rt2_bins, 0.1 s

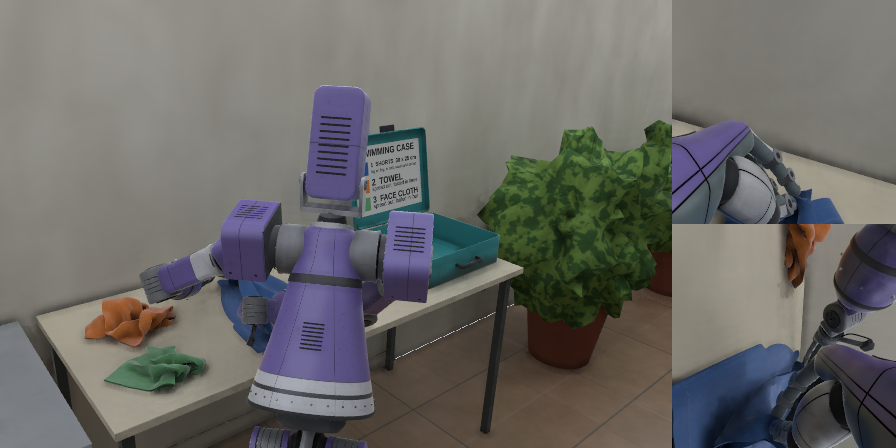R 279 229 74, 74 -34 -57, 43 90 1, 0, tips 17 44 122, 22 59 125, 5 60 125, -12 55 122. L 593 440 70, 69 -58 -42, -65 -76 -1, 0, tips 16 -45 122, 25 -57 126, 4 -54 124, -12 -50 122. Base. Camera -1209 -222 922, 93 15 -33, 17 -98 3

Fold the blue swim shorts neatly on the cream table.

0 126 129 126 130 130 128 255 128 128 128 128 128 128 128 128 128 128 128 128 127 129 127 128 128 128 255 128 128 128 128 128 128 128 128 128 128 128 128 128 128 128
